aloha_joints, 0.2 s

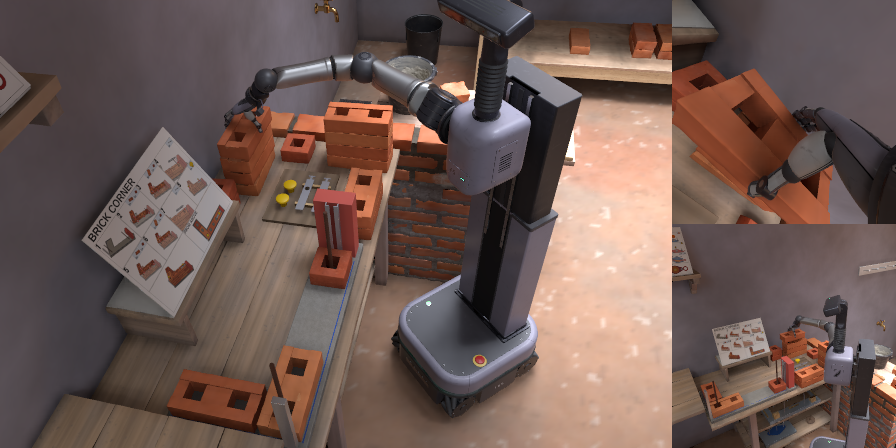R joints 124 81 54 66 -104 -58 33, 486 -607 235, 0 1 -100, 72 -70 -1, 81, tips 14 -12 102, 17 98 98, 3 98 100, -11 98 97. Torso joints 756. Base. Camera 937 867 1344, -31 -62 -72, -86 51 -7
[2.159, 1.412, 0.950, 1.144, -1.808, -1.009, 0.574, 1.00, 0.014, -0.012, 0.102, 0.017, 0.098, 0.098, 0.003, 0.098, 0.100, -0.011, 0.098, 0.097, 0.756, 0.000, 0.000, 0.000]

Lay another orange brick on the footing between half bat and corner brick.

[2.249, 1.437, 0.957, 1.435, -1.959, -1.176, 0.825, 1.00, 0.011, 0.017, 0.105, 0.018, 0.083, 0.103, 0.004, 0.088, 0.102, -0.010, 0.092, 0.099, 0.756, 0.000, 0.000, 0.000]
